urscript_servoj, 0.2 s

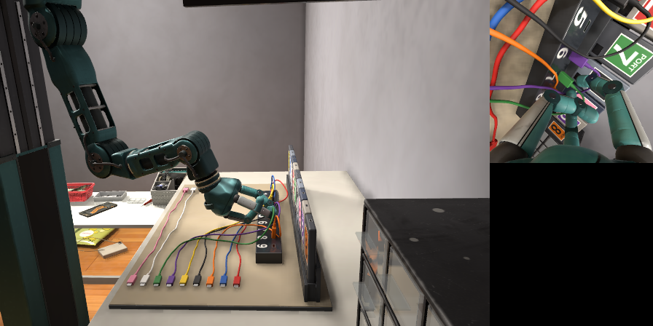R joints 12 13 95 8 -88 -21, 610 -48 68, 87 16 -47, 46 8 88, 26, tips 0 29 107, 15 9 152, -15 9 152. Torso joints 731. Base. Camera 759 -858 436, -23 93 -27, 97 24 -3
servoj([0.2133, 0.2274, 1.6588, 0.1450, -1.5302, -0.3740])
rq_move(209)
set_thumb([0.000, 0.029, 0.107])
set_index([0.015, 0.009, 0.152])
set_middle([-0.015, 0.009, 0.152])
set_torso([0.731])
set_base([0.000, 0.000, 0.0000])

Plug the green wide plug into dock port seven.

rq_move(222)
set_index([0.007, 0.004, 0.152])
set_middle([-0.007, 0.004, 0.152])
set_base([0.000, 0.000, -0.0001])
